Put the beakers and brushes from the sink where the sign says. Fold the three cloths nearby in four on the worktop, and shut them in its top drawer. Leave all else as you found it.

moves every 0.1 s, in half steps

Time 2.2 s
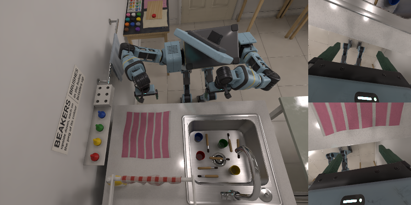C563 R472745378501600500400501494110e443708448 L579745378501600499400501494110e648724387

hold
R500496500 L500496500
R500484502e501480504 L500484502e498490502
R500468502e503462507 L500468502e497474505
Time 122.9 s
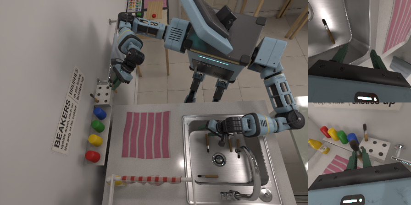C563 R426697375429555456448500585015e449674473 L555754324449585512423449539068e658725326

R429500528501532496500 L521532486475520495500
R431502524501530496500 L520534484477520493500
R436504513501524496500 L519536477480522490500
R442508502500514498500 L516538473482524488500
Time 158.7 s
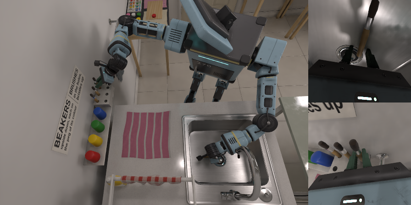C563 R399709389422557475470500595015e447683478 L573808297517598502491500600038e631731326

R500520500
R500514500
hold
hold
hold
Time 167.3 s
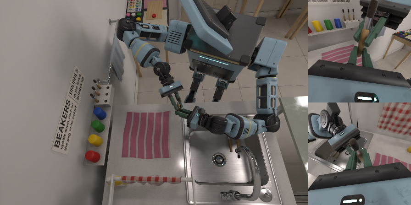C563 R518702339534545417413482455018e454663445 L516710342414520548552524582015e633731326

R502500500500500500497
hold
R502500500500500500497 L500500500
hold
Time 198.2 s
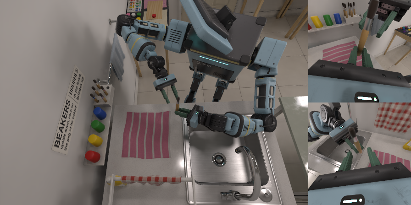C563 R511701350534543416412482455045e450668459 L515711342415529545552524582015e629732327

R526508463
R528506457
R520502463
R514500474
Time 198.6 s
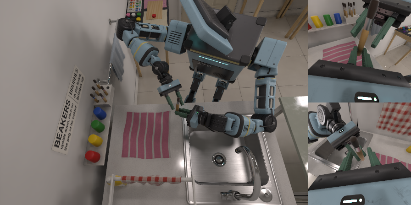C563 R517702341534544417413481454045e453665448 L516711342415529545552524582015e629732327

hold
hold
R500500500
hold
R500500500500500500497
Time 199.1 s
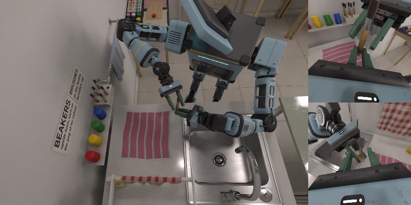C563 R518702340534544417413481454045e453665446 L516711342415529545552524582015e629732327

hold
hold
R500500500500500500497
hold
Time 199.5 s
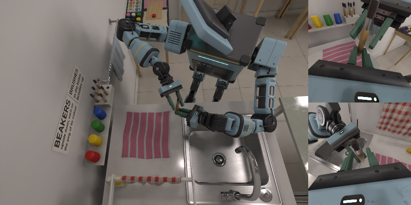C563 R517702340534544417413481454039e453665446 L516711342415529545552524582015e629732327

R500500500500500500497
hold
R500500500500500500497
hold
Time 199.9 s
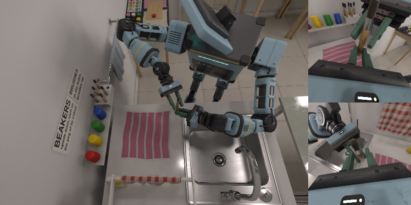C563 R517702340534544417413481454033e453665446 L516711342415529545552524582015e629732327

R500500500500500500497
hold
R500500500500500500497
hold
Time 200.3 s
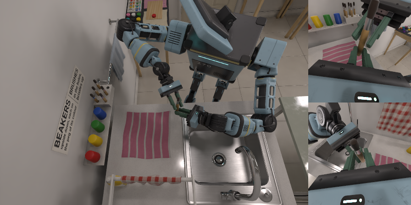C563 R517702340534544417413481454027e453665446 L516711342415529545552524582015e629732327

R500500500500500500497
hold
R500500500500500500497
hold
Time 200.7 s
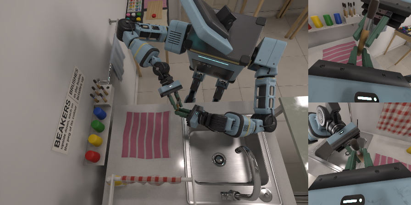C563 R517702340534544417413481454021e453665446 L516711342415529545552524582015e629732327

R500500500500500500497
hold
R500500500500500500497
hold
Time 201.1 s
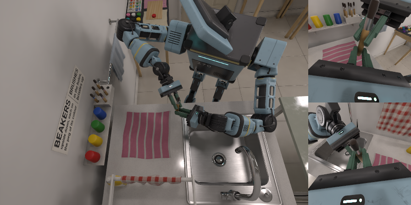C563 R517702340534544417413481455016e453665446 L516711342415529545552524582015e629732327

R500500500500500500497
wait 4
L500500500500500500523
hold
hold
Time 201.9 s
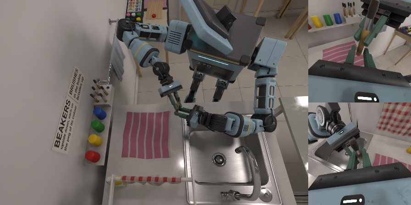C563 R517702340534544417413481455015e453665446 L516711342415529545552524582025e629732327

hold
hold
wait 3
L516494491
R500498502 L530490484
